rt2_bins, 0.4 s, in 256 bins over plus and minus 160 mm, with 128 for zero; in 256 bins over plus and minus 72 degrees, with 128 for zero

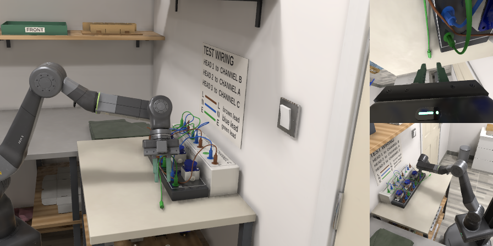R 360 -530 84, -31 -36 -88, 72 -70 3, 27. Base. Camera -481 -1269 636, 75 59 -31, 63 -78 4

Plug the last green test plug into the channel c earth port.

0 122 122 119 128 130 129 193 128 128 128
